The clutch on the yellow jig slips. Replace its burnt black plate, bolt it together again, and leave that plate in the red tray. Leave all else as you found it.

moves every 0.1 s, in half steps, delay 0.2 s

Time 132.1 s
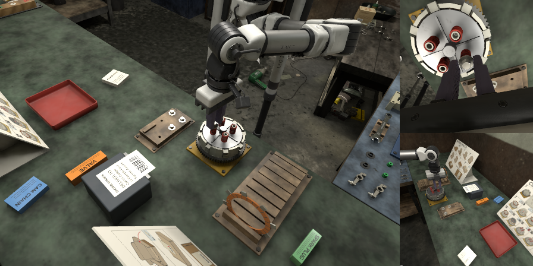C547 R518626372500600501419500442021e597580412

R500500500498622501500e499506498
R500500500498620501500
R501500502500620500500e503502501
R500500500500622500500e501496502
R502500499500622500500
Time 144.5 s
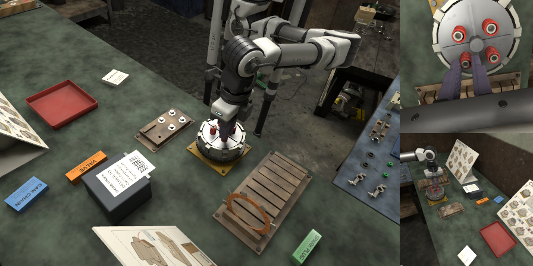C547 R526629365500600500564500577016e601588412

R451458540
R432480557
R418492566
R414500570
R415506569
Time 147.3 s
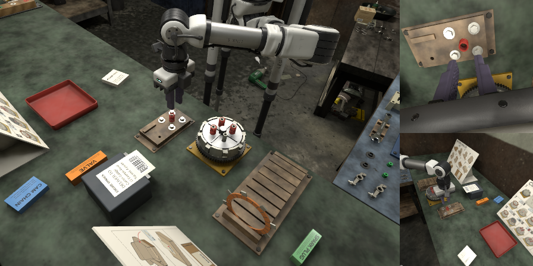C547 R492629394500600500564500577024e581581404

R597494456
R597500456
R585512460
R568524469
R538532483
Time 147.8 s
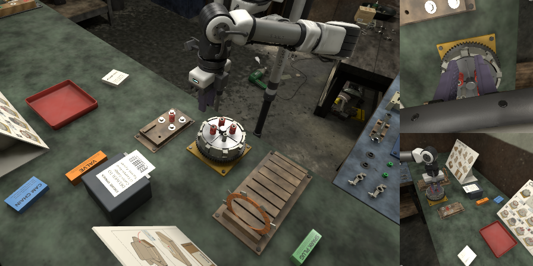C547 R515623384500600500564500577024e598582412

R514532492
R502520499
R500508500
hold
R498500501500500500476
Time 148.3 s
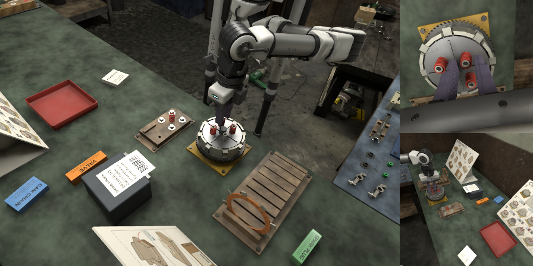C547 R524629379500600500564500577024e605587415

hold
hold
hold
hold
hold
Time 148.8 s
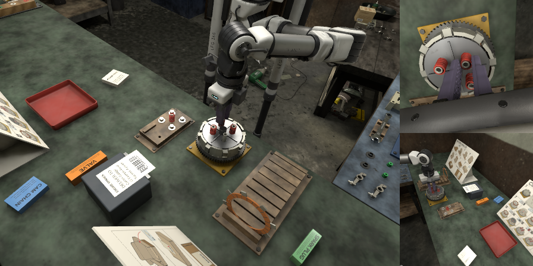C547 R524629380500600500564500577016e605587415

R500468500
R494440500
R464436506
R426456514
R394478520
R379494521
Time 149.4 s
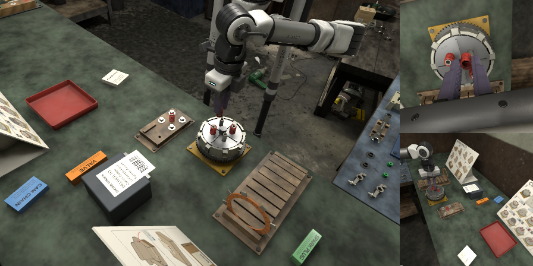C547 R519619380500600500564500577016e602582414

R376510523
R379528521
R398558518
R420584514
R450596509
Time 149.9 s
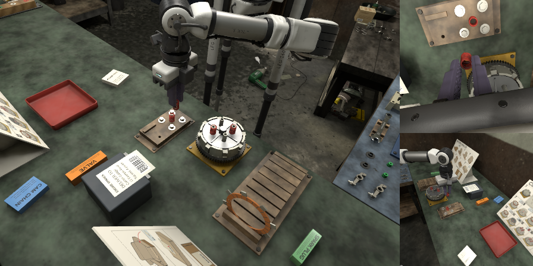C547 R489621385501600500564499577016e578578404

R475592503
R494566500
R500538500501500502510
R500516500501500502508
hold
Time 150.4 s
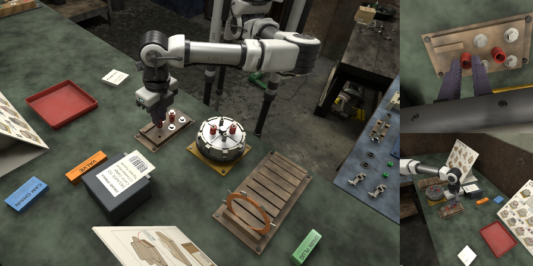C547 R480642387501600500564499577016e568586399

hold
hold
hold
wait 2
R500488500
R502474499
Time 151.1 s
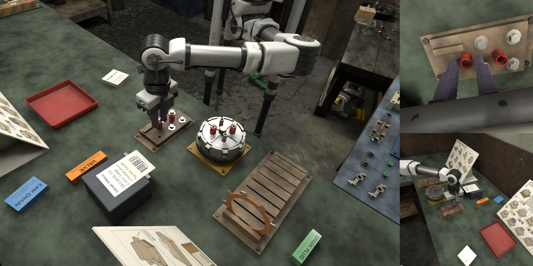C547 R480643387500600501564500577024e569587399

R507446497
R518424495
R543420490
R568430482
R593456475
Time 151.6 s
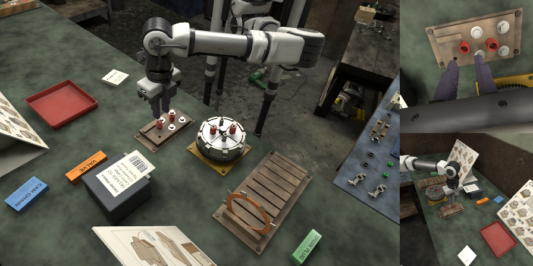C547 R482631386500600500564500577024e570583400

R605480472499500498500
R609496471
R609500471
R609500471
R606502469
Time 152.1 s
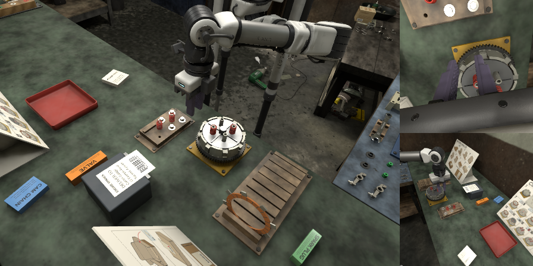C547 R507623380500600500564500577024e589580407

R595512474
R577522478
R544532487
R515532494
R500522500
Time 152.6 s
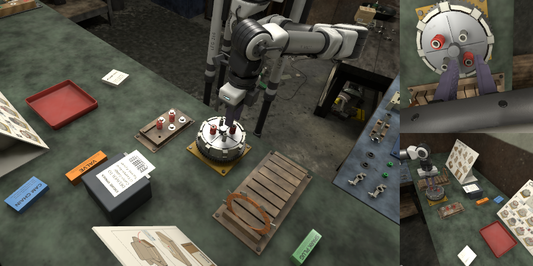C547 R531626373500600500564500577024e606585417

hold
hold
R500500500500500500476
hold
hold
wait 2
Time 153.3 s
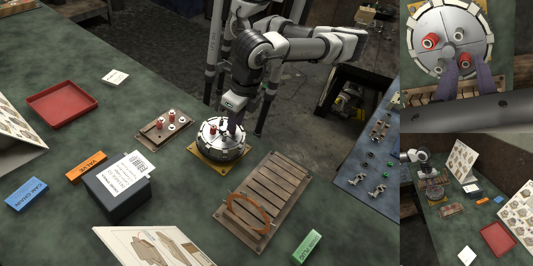C547 R532629373500600500564499577024e608588417

hold
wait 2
R500468500
R494438500
R462436506
R425456510
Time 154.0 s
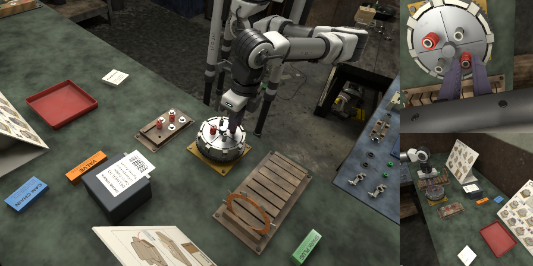C547 R532627373500600500564500577016e608587417

R394478513
R379492515
R372500518
R372502518
R374512517
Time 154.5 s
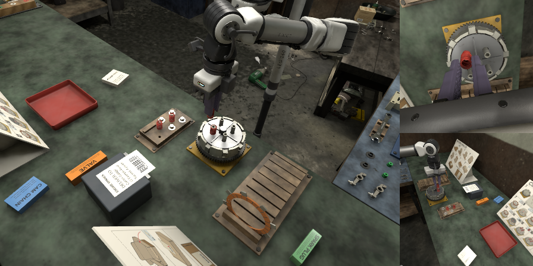C547 R512617375501600501564499577016e592579410

R379528515
R396558513
R417584509
R448596505
R475592503
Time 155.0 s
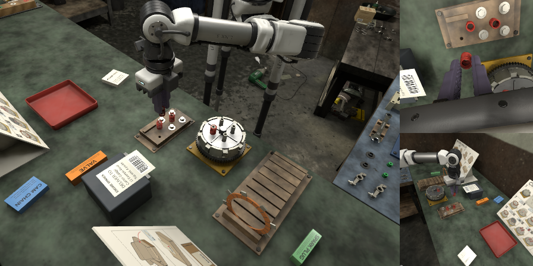C547 R481623379501600500564499577016e566579401

R494568500
R500538500501500502510
R502516499501498502508
hold
hold
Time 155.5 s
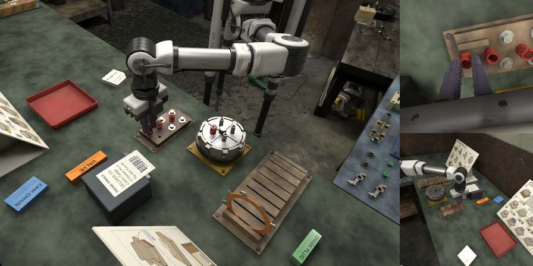C547 R473642380500600500564499577016e561588398

hold
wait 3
R500490500
R500474500
R506444500
R520420496
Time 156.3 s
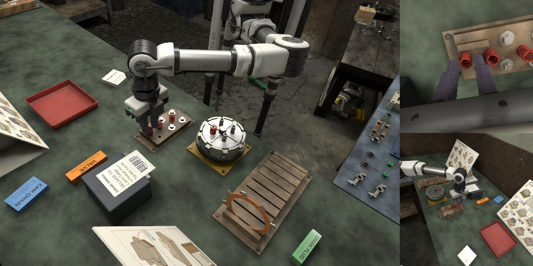C547 R474642380500600501563499577024e562588398

R549416489
R577430483
R602458480
R612482478499502498500
R615496477
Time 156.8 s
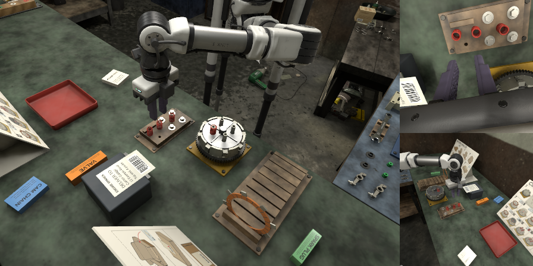C547 R483625378500600500563500577024e569580401

R613502477
R604512481
R586522484
R549532489
R518534495
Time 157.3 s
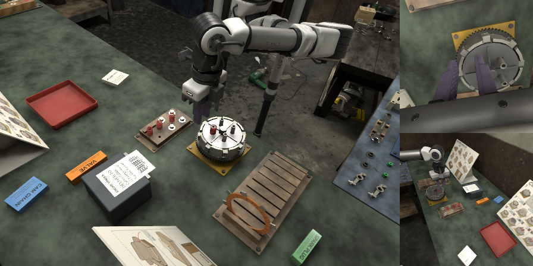C547 R512623373500600500564500577024e592581409

R500522500
hold
hold
R500500500500498500476
hold
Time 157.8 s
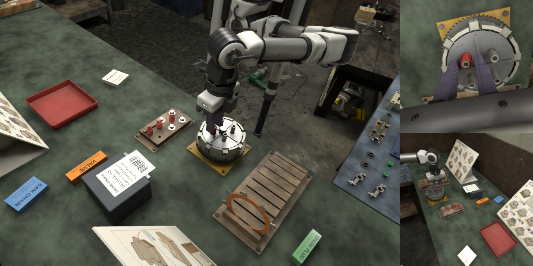C547 R518629372500600500564500577024e597585411

R500500500500500500500
hold
hold
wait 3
R500468500
R494440500
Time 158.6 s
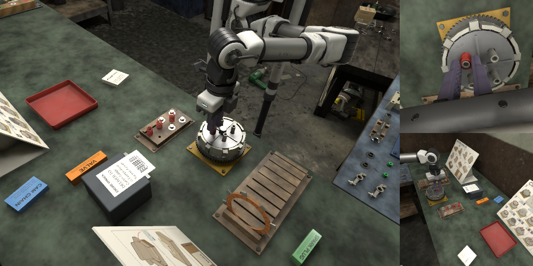C547 R518629372500600500564500577016e597585411

R468436506
R439456513
R410478518
R396496519
R392516521
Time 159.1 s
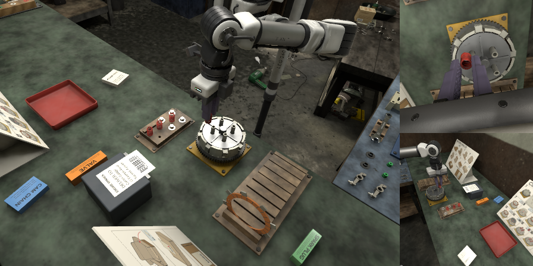C547 R512618373501600500564500577016e591579409

R400536518
R420564514
R442586510
R468592506
R486580503
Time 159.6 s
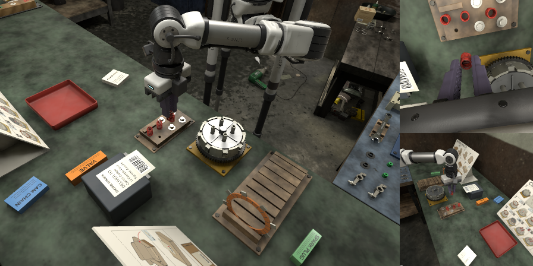C547 R486624377501600500564499577016e571579402

R498556501
R500534500501500502510
R500516500500500500508
R500504500500500500500
hold
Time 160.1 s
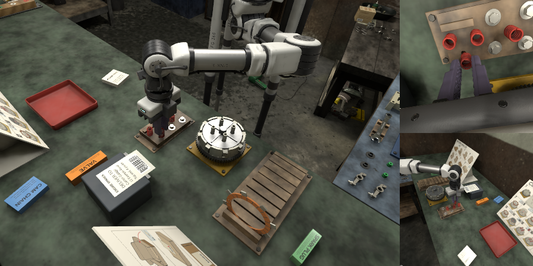C547 R482642378500600500564500577016e569588399

hold
hold
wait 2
R500490500
R502474499
R508446499
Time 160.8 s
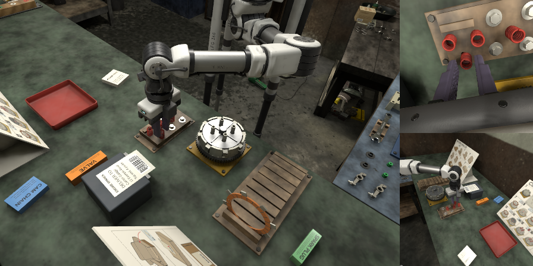C547 R482643378500600500564500577024e569588399

R520424496500500500506
R547422495
R575436490
R599462485
R609484483
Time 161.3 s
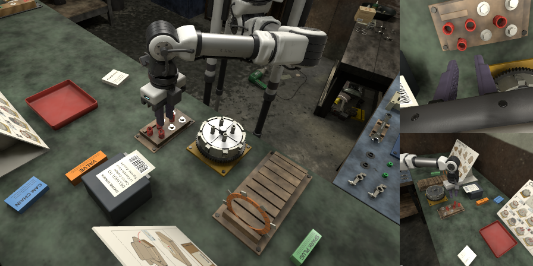C547 R487629378500600500564500577025e573581401

R612498484
R610504485
R597512486
R579524488
R546542493
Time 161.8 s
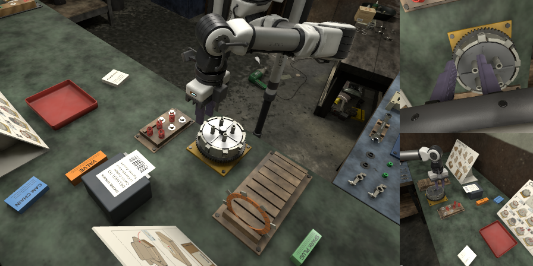C547 R514624374500600500564500577030e595581410

R518552497
R502538499
hold
hold
R500500500500500500470
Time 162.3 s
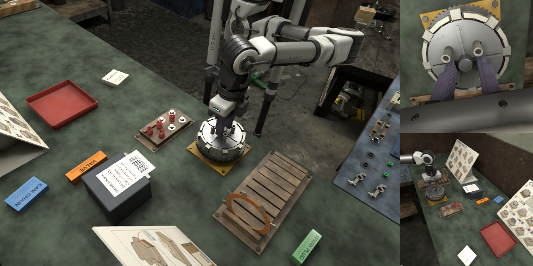C547 R525633372500600501564499577030e604587414

hold
hold
hold
hold
hold
hold
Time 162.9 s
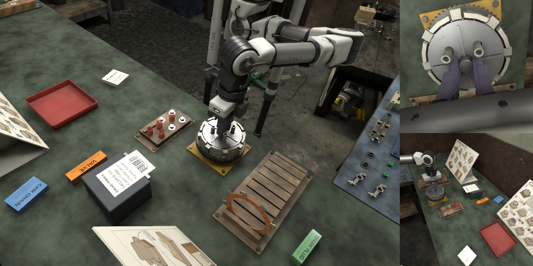C547 R525633372500600501564500577019e603587414

hold
R500486500
R500470500
R498454501
R504446499
R531450479
R561460457
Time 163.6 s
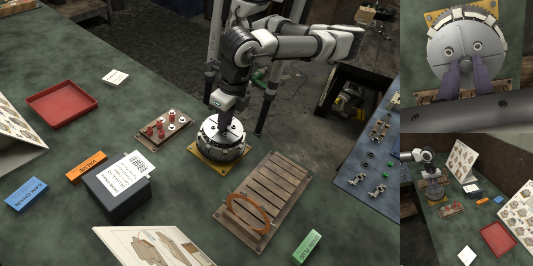C547 R525627372500600500564500577019e603585414

R588478440
R600492431
R605504429
R601516429e519486521
R591542437e517494517
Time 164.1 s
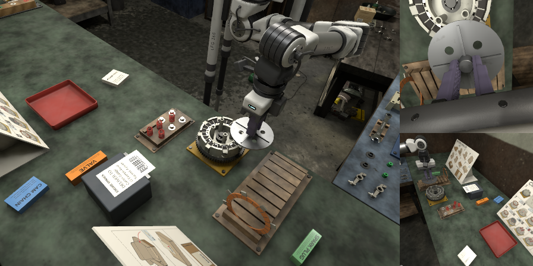C547 R544620359500600501564499577019e607583418

R578566446e518520508
R551588465
R525588482
R507564495
R502536499498500501510
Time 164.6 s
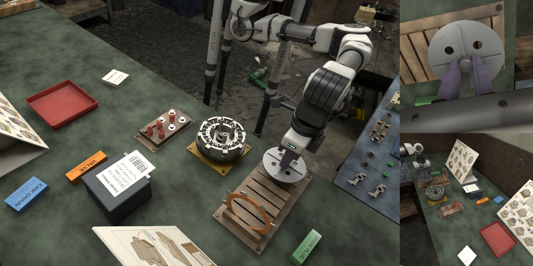C547 R563635346500600501564499577019e612587420

R500514500498500501509
R500506500
hold
hold
hold
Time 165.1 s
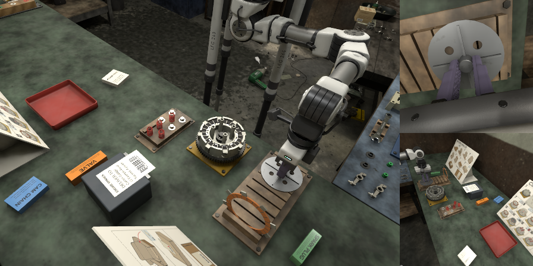C547 R563642346500600500564500577026e613592421

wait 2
R500482500
R498462501500496500540
R484436504500480500540
R464424507500458500540
R437438516502426499540
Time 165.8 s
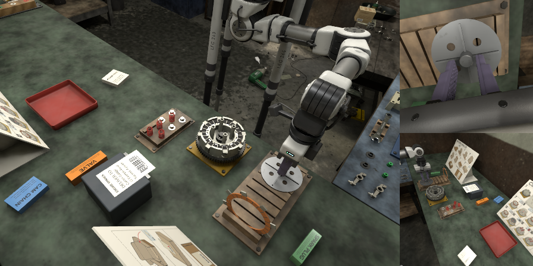C547 R563637346500600500562500579028e613590421

R418466521502400499527
R408488523500386500500
R407498521500384500500
R408500523500384500500
R406500524500384500500
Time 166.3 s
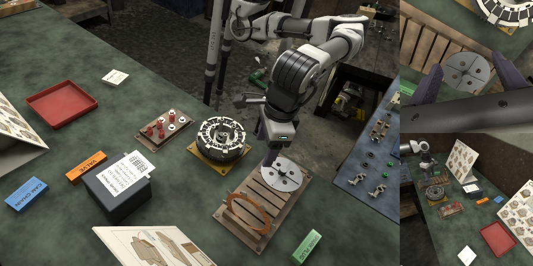C547 R545626350501600500489500599072e605579417

R408504523500384500500
R414512521501392502500e452482482
R439528515499420503500e472514479
R467540509500454500500e494540479
R488532502500480500500e501534485
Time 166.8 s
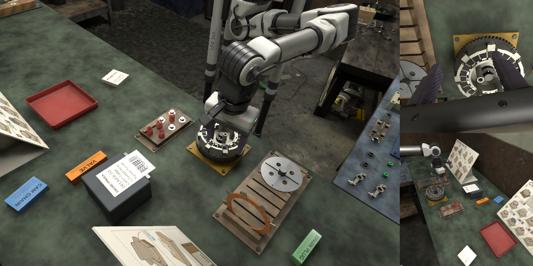C547 R522628356501600501411500545072e592572413

R496514500
hold
hold
R500514500500502500500
R500526500
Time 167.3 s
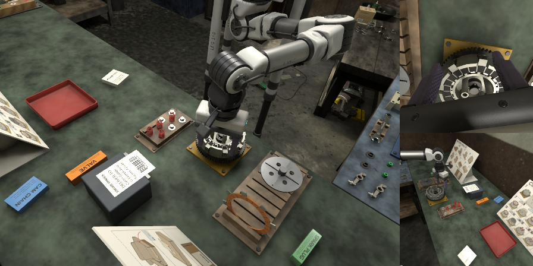C547 R519633357501600500405500533072e591577410

R500522500
hold
hold
hold
R502500499500502500460
R500500500500500500460
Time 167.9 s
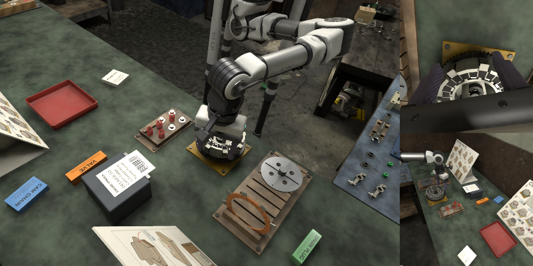C547 R519637357501600500406500533072e592579409

R500500500500500500460
R500500500500500500460
R500500500500500500490
R500500500500500500490
R500500500500500500490
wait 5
R500472500
R495444504501498502500
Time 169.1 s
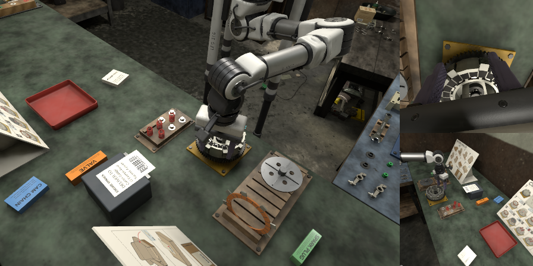C547 R519637357501600500406501534061e592579409

R467438515501490502500
R436454529500480500500e464496484
R403476542499470498500e442504473
R384492549500464500500
R374498556500460500500
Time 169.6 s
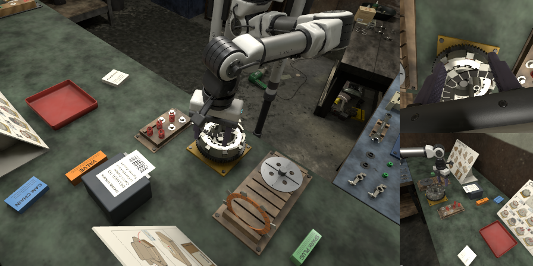C547 R513626359500600500404500527061e587575409

R374500556500460500500e410506473
R374500556501460502500e404514473
R374502556501460502500e399504483
R374500557500460500500e393492495
R374498556500460500500
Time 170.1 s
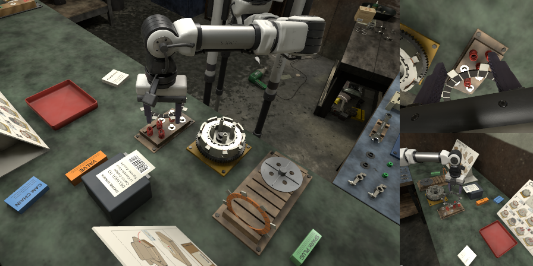C547 R481625373500600500400500493061e566576402

R373500554501458502500
R374500556501458502500
R374500557500460500500
R374500556500460500500
R374506556500460500500
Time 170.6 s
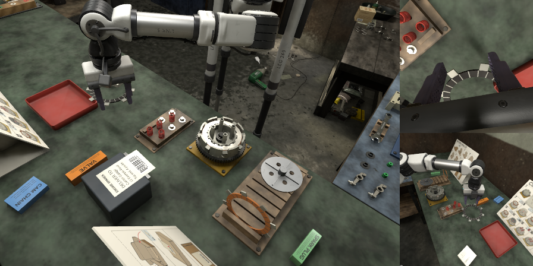C547 R448625387500600501410501457061e536574403

R379518553499462503500
R401550543499470503500
R428580530501476502500
R461586515500486500500
R484566504
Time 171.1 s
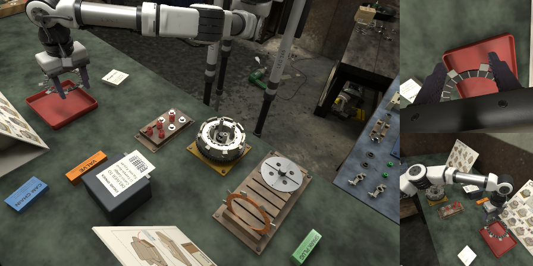C547 R417629401500600500429500430061e506578414

R499536498
hold
hold
hold
R495508498
